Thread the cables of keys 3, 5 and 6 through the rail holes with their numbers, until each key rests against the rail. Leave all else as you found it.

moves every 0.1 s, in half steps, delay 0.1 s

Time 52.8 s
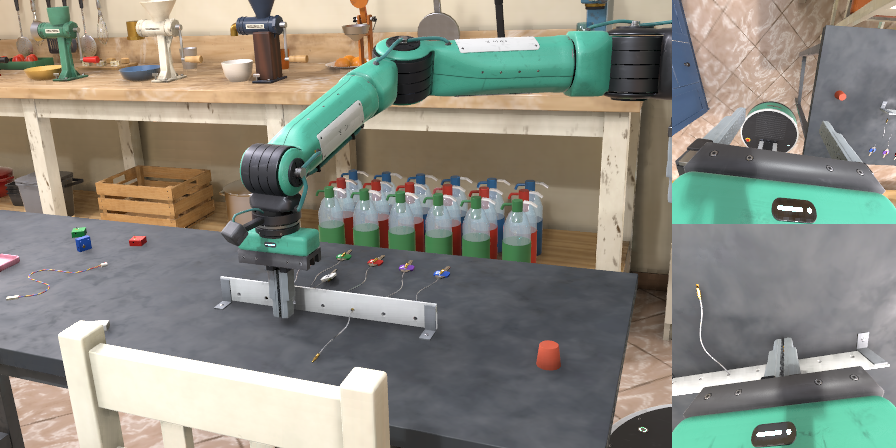C519 R472625503497600492409500541003e526550582 L601570443500600500414500551110e693528437

R468496421476500513500e507514446
R471496430480500512500e508512440
R477496445485500508500
R485498460
R491498473496500501500
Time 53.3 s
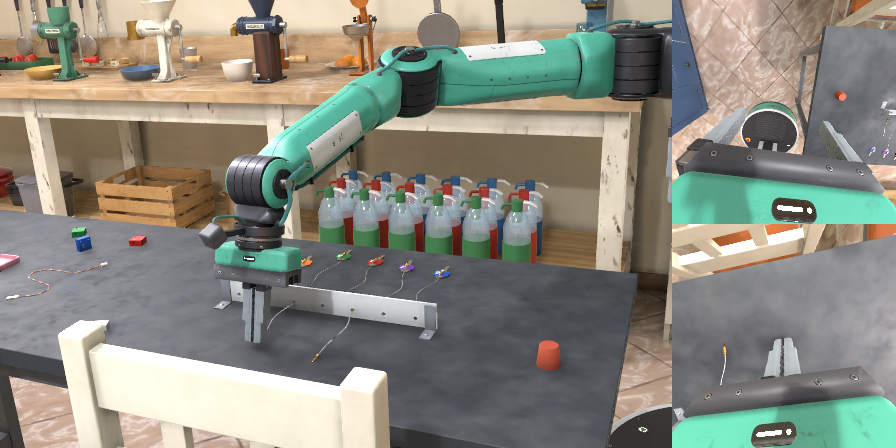C519 R464625487490597476409500541003e527552572 L601570443500600500414500551110e693528437

R498498486
R502502500
R504502502
hold
R504498501
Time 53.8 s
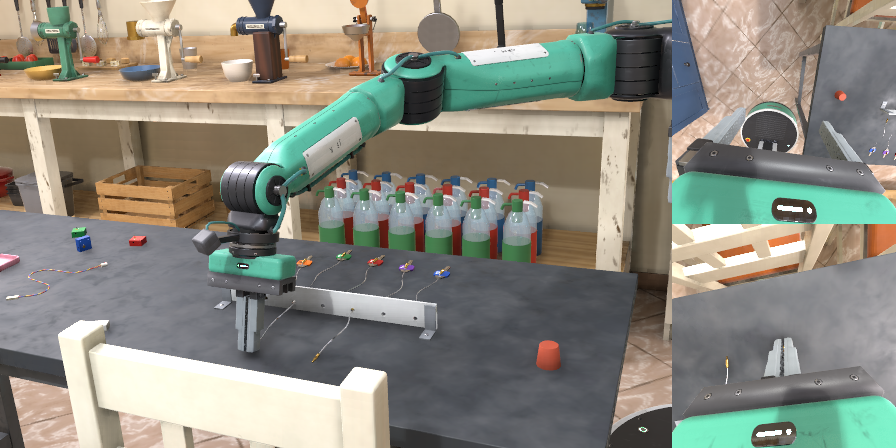C519 R463626483489596475409500541003e528554568 L601570444500600500414500551110e693528437

hold
hold
hold
hold
R504496502
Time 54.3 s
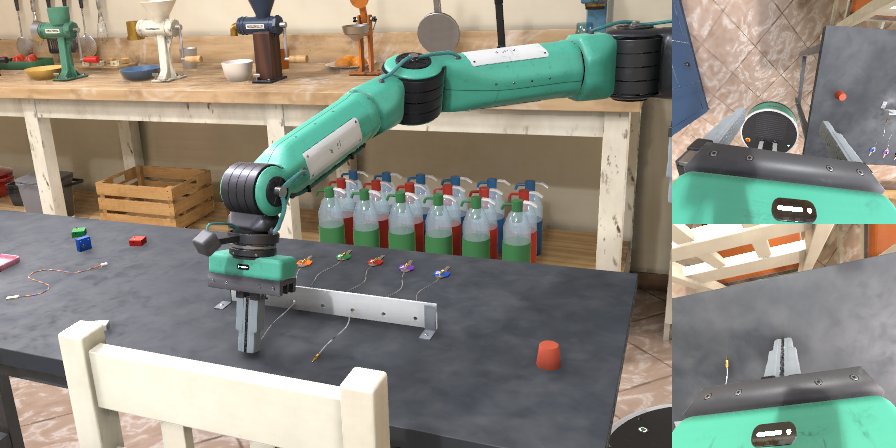C519 R463626483489596475409500541003e528554567 L601570443500600500414500551110e693528437

hold
hold
hold
R502496500500500500513
hold
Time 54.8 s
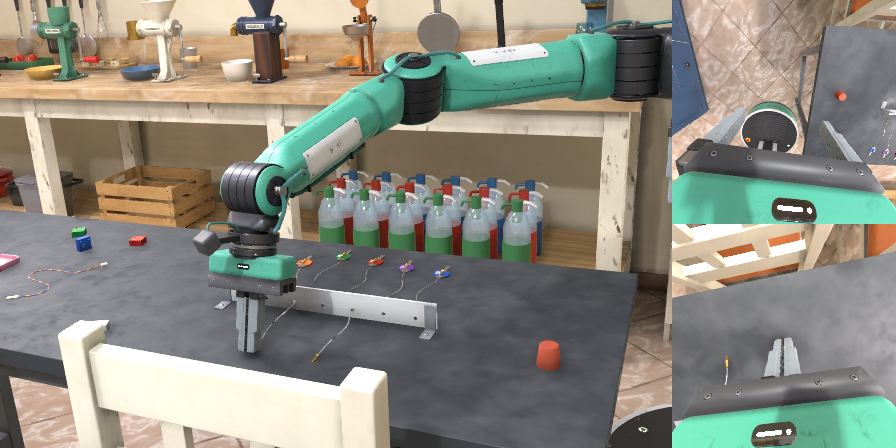C519 R463626483489596475409500541003e528554568 L601570443500600500414500551110e693528437

hold
hold
R504496502
R505480507
R507460511
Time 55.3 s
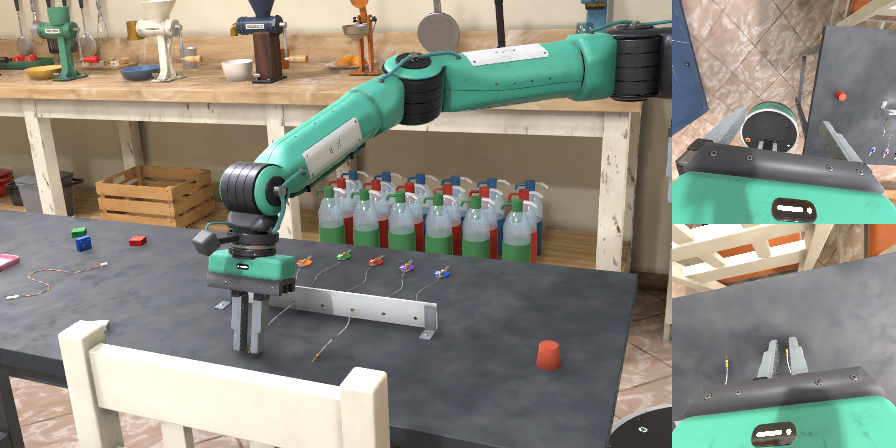C519 R463626483489596475409500541016e528553568 L601570443500600500414500551110e693528437

R508446535504500501500
R510442564508500497500
R509450588511502495500
R509460600513504494500
R511474604515508492500
